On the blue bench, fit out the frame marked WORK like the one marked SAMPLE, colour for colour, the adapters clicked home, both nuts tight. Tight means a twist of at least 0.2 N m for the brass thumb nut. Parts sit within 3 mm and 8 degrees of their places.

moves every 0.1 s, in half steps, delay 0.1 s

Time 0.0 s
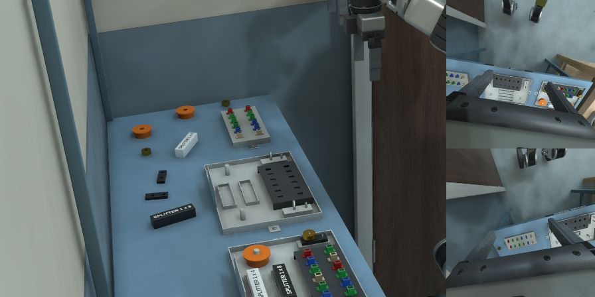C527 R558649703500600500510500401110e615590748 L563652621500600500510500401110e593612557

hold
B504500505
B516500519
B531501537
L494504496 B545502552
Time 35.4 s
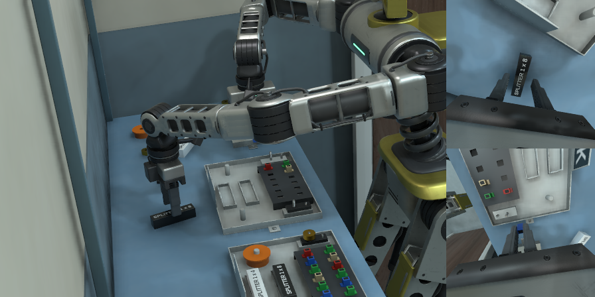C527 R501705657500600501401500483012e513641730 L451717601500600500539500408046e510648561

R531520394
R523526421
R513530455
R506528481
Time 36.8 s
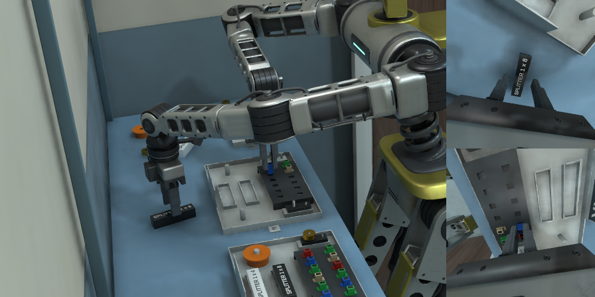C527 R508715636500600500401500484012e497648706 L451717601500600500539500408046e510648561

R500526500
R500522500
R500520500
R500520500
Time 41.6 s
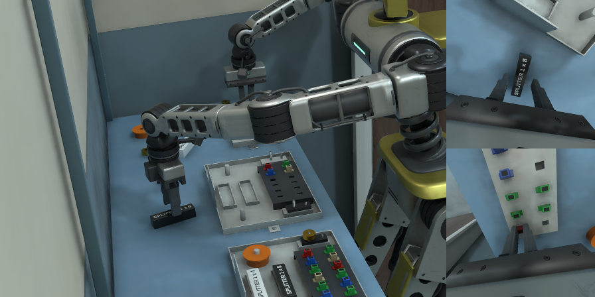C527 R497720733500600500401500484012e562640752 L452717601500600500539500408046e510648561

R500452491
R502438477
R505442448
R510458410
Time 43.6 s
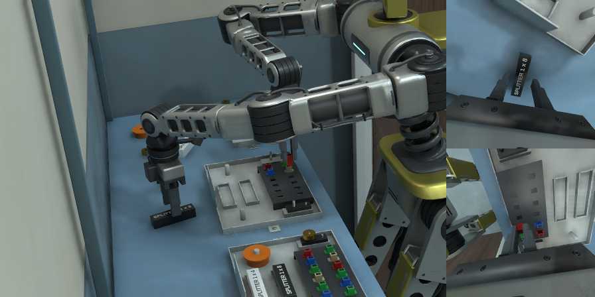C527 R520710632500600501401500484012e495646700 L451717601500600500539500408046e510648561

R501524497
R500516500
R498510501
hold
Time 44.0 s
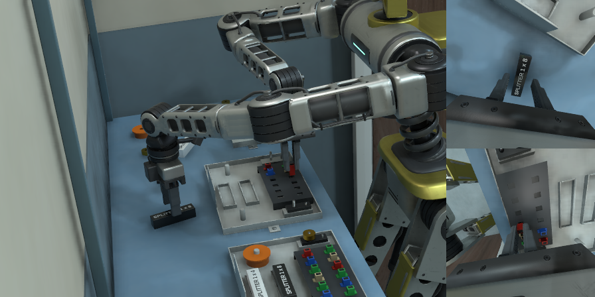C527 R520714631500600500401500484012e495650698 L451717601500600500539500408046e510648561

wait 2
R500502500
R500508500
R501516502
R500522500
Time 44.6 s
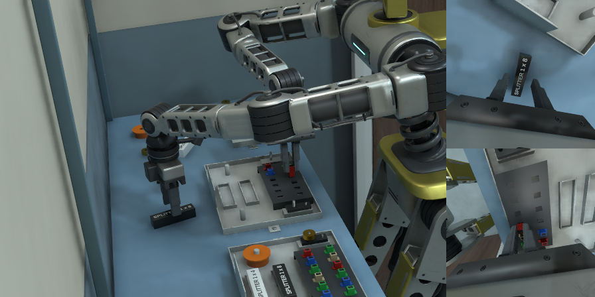C527 R520716631500600500401500484012e495650698 L451717601500600500539500408046e510648561

R500524500
R500522500
R500520500
R501522502
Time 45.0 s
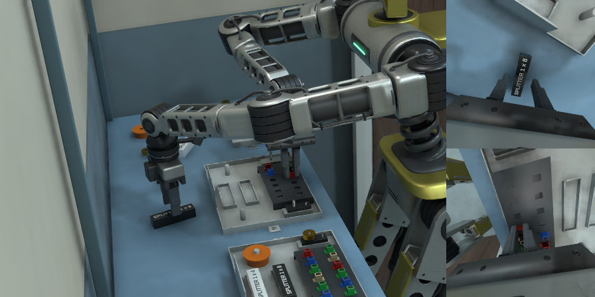C527 R520719631500600500401500484012e495652698 L452717601500600500539500408046e510648561

hold
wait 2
R501508502
R501496502
R501494502500500500500
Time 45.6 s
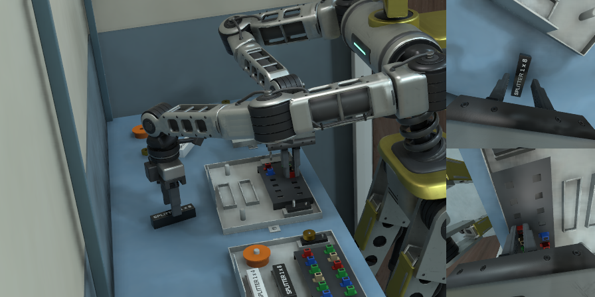C527 R520719631500600500401500484012e495653698 L452717601500600500539500408046e510648561

R501492502
hold
hold
R500496500500500500510
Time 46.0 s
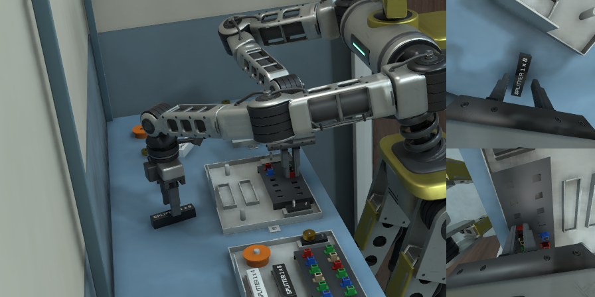C527 R520719631500600500401500484012e495653698 L451717601500600500539500408046e510648561

R500500500500500500506
R501498502
R499490503
R495466516
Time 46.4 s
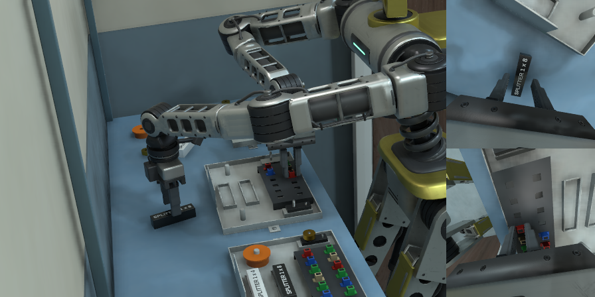C527 R520718631500600500401500484018e495653698 L451717601500600500539500408046e510648561

R487448536
R472448568
R461460599
R454474616
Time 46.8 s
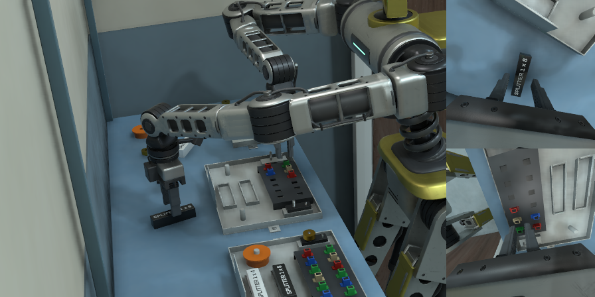C527 R516709641500600499401500484018e498646708 L451717601500600500539500408046e510648561

R452486621e598474623
R452494621e607478609
R452500621
R453502623
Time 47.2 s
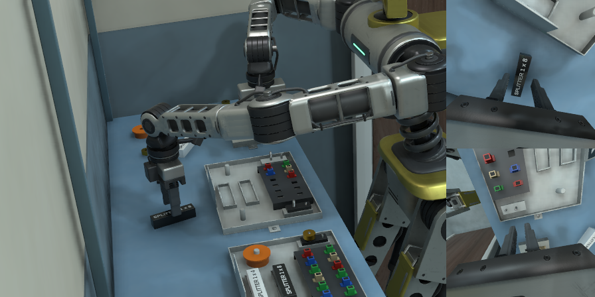C527 R506706667500600499401500484018e518641735 L451717601500600500539500408046e510648561

R451500624
R451504624
R452510621
R453520618
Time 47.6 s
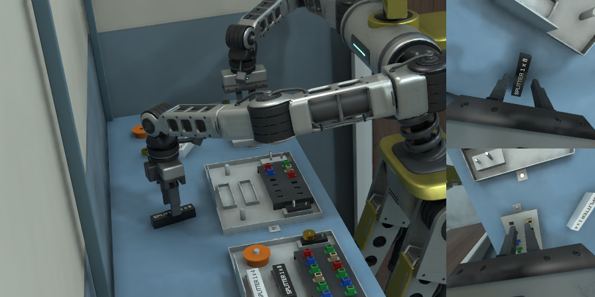C527 R495706693500600499401500484018e540641747 L451717601500600500539500408046e510648561

R456528608
R468540582
R480548548
R490544521
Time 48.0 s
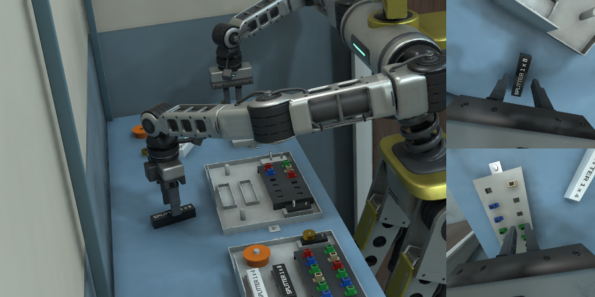C527 R487713713500600499401500484018e547641750 L451717601500600500539500408046e510648561

R496534506
R500524500
R499516498
hold
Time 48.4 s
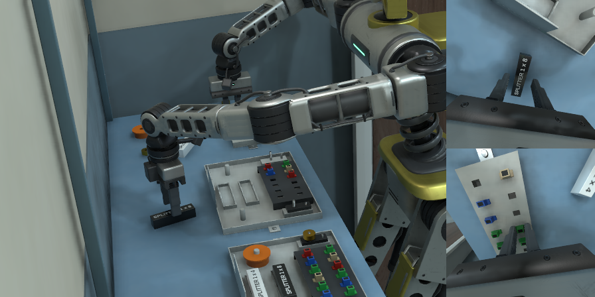C527 R486720715500600500401500484018e546642749 L451717601500600500539500408046e510648561

hold
hold
R502504499500500500490
hold
hold
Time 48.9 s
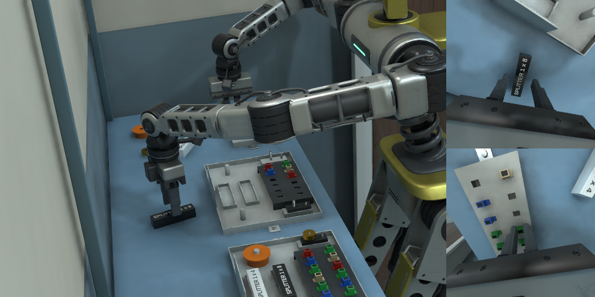C527 R487720715500600500401500484012e546642749 L452717601500600500539500408046e510648561

hold
R500494500500500500496
R500474500
R502456490
R507448470
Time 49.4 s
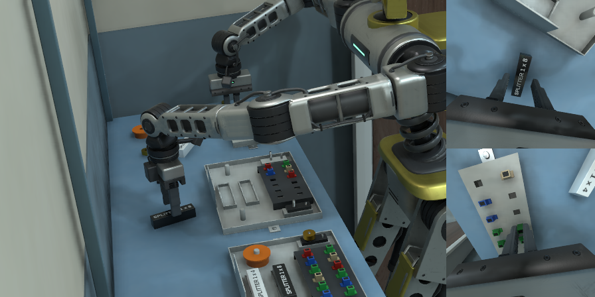C527 R487717715500600500401500484012e547642749 L451717601500600500539500408046e510648561

R515452441
R523462409e469494491
R529472389e447494484
R529482382e432496476
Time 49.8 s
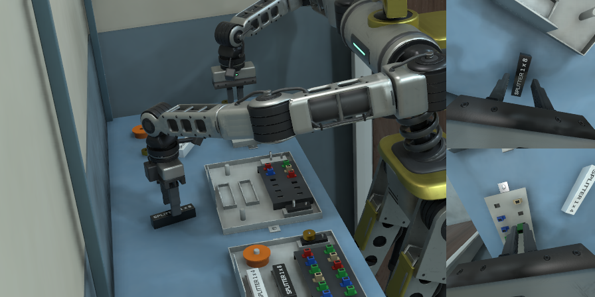C527 R490707700499600500401499484012e544641749 L451717601500600500539500408046e510648561

R531492381e420496467
R532496378
R532498378
R532500378
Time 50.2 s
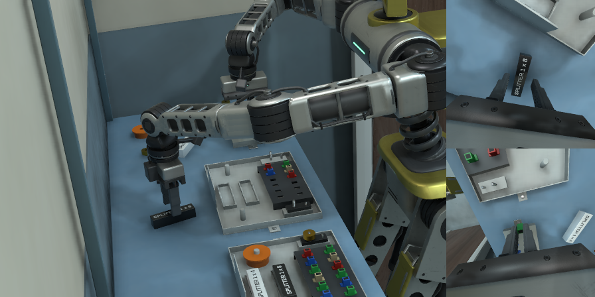C527 R497706674500600500401500484012e528640742 L451717601500600500539500408046e510647561

R530502379e401506411
R530504379e405502398
R531508381
R530510383
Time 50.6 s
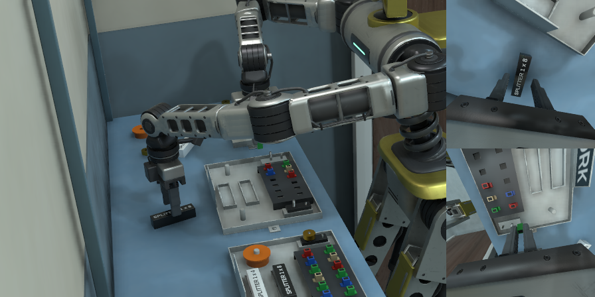C527 R504706649500600500401500484012e507641723 L451717601500600500539500408046e510648561

R526518401
R519524427
R512528458
R504526482
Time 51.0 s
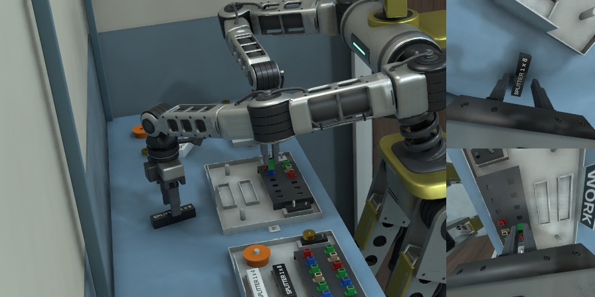C527 R509710630500600500401500484012e495645701 L451717601500600500539500408046e510648561

R501522497
R498516501
R498510501
hold
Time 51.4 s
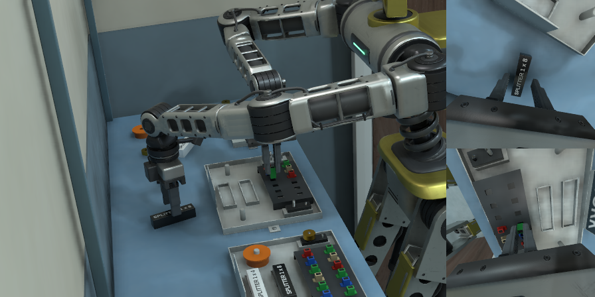C527 R509714629500600500401500484012e495648699 L451717601500600500539500408046e510648561

hold
hold
R500504500
R500508500
R501516502
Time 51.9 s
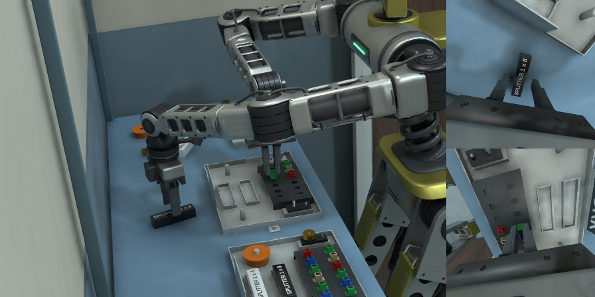C527 R509715629500600500401500484012e495648699 L451717601500600500539500408046e510648561

R501522502
R500526500
R500518500
R500516500
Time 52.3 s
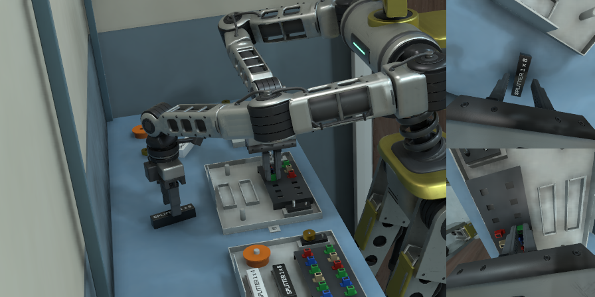C527 R509719629499600500401499484012e495650699 L451717601500600500539500408046e510648561

R500520500
hold
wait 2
R500508500
R500498500
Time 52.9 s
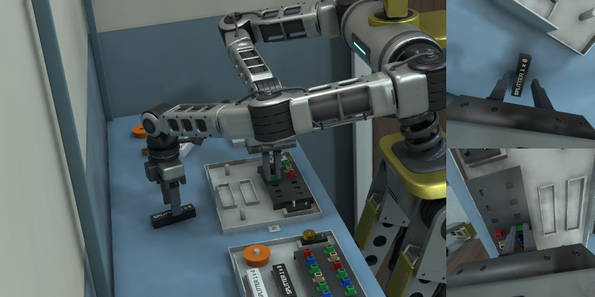C527 R509719629499600500401499484012e495651699 L452717601500600500539500408046e510648561

R500496500
hold
hold
hold
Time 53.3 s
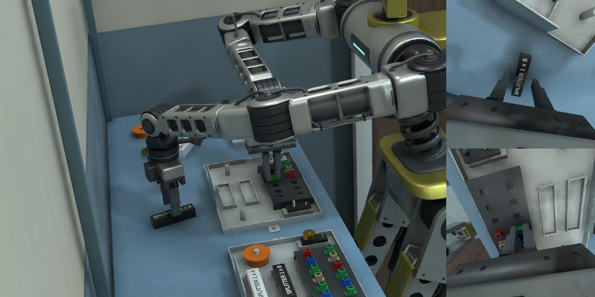C527 R509719629500600500401500484012e495651699 L451717601500600500539500408046e510648561

R500498500500500500510
R500498500500500500506
R501496502
R500490504
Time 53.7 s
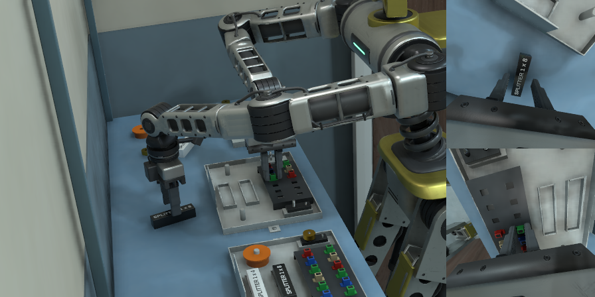C527 R509719629500600500401500484018e495650699 L451717601500600500539500408046e510648561

R498472519
R496458540
R492458576
R488470605
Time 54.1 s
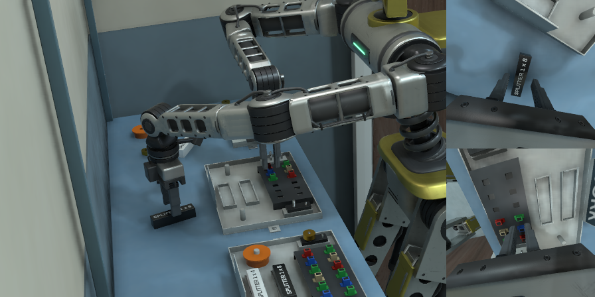C527 R508712635500600500401500484018e496647704 L451717601500600500539500408046e510648561

R488482621
R488490623
R489496624
R488500625
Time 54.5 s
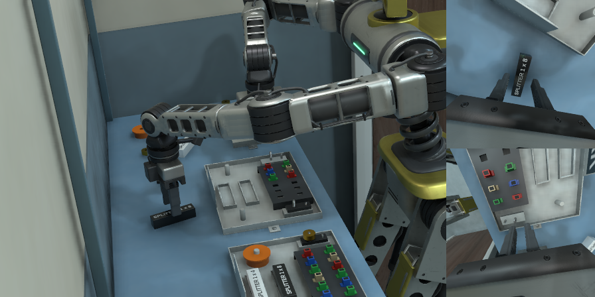C527 R505708660500600499401500484018e512643729 L451717601500600500539500408046e510648561

R486500626
R488500625
R488504625
R485508624
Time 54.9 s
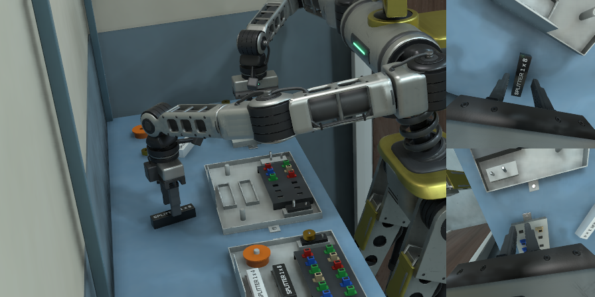C527 R503708687500600499401500484018e538641746 L451717601500600500539500408046e510648561

R486514622
R488520614
R493530587
R493536557e519506502 Le502500499
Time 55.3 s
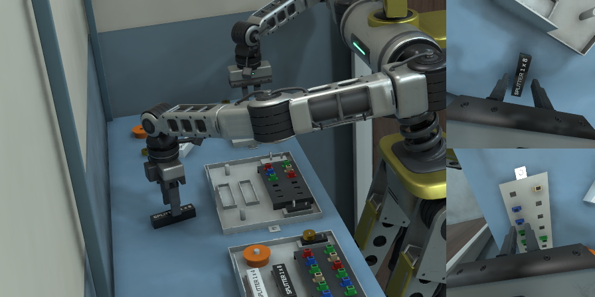C527 R500712712500600499401500484018e557640751 L451717601500600500539500408046e510648561

R496538527
R497532508
R502524499
R501516497
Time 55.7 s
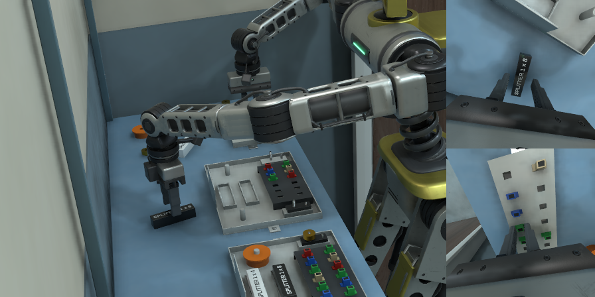C527 R499719717500600500401500484018e559640751 L451717601500600500539500408046e510648561

R499508498
hold
hold
R500504500500500500490
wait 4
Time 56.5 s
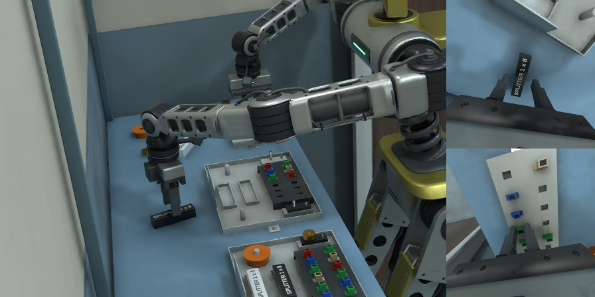C527 R500720717500600500401500484018e558640751 L452717601500600500539500408046e510648561

hold
R500504500
hold
R500494500500500500496
R500474500
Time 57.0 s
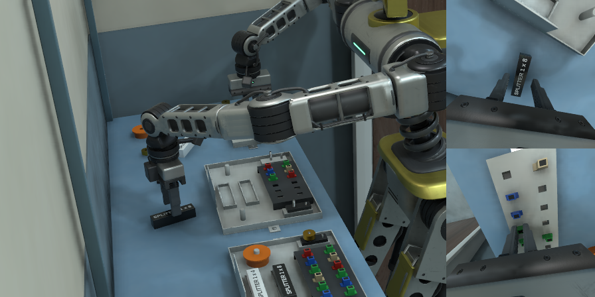C527 R500720717500600500401500484012e558640751 L451717601500600500539500408046e510648561

R500450491
R502434477
R506440445
R509460403
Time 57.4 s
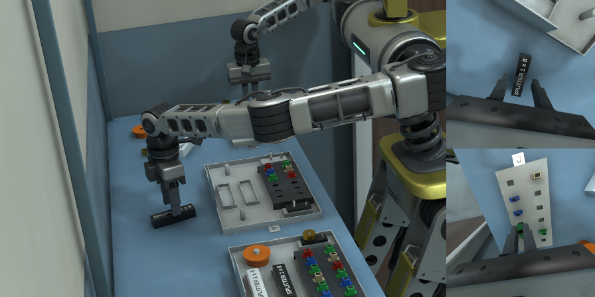C527 R500709713499600500401499484012e560640752 L451717601500600500539500408046e510648561

R512480375
R519492365
R522498363
R525500364e372500446
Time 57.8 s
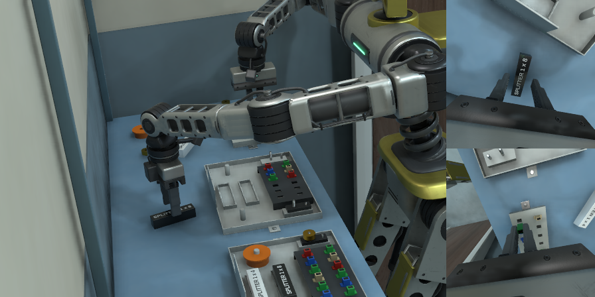C527 R503705687500600501401500484012e544640749 L451717601500600500539500408046e510648561

R529502364e366498427
R533500366e368498404
R536500367
R537500366
